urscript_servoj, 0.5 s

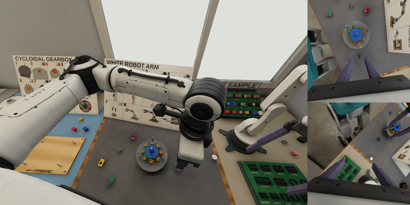R joints 105 73 -99 118 -66 84 -95, 355 -255 138, -11 31 -94, 66 73 16, 108. L joints 87 11 -85 113 89 -96 14, 321 -13 100, 1 1 -100, 100 5 1, 46. Torso joints 321. Base. Head 18 44. Camera 148 25 495, 69 22 -69, 31 -95 0
servoj([1.8248, 1.2741, -1.7364, 2.0579, -1.1606, 1.4631, -1.6600]) # right
rq_move(39) # right
servoj([1.5144, 0.1970, -1.4769, 1.9636, 1.5472, -1.6748, 0.2394]) # left
rq_move(164) # left
set_torso([0.321])
set_base([0.000, 0.000, 0.0000])
set_head([0.3127, 0.7602])

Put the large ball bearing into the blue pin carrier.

servoj([1.7869, 1.3459, -1.7397, 1.7498, -1.3317, 1.6150, -2.1643]) # right
servoj([1.4603, 0.1910, -1.5297, 1.9512, 1.4781, -1.6285, 0.2332]) # left
set_head([0.3112, 0.7603])
